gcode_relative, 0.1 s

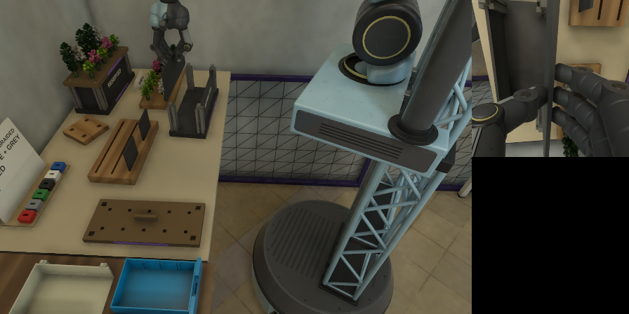R 662 41 1038, 7 4 -100, 92 39 8, 0, tips 0 -14 175, 30 10 177, 0 9 178, -30 9 178. Base. Camera 10 777 1521, 35 -62 -70, -87 -49 0

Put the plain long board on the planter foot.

G91 G1 X0.5 Y-7.1 Z-2.6 A0.0 B0.0 C0.0 S0.1
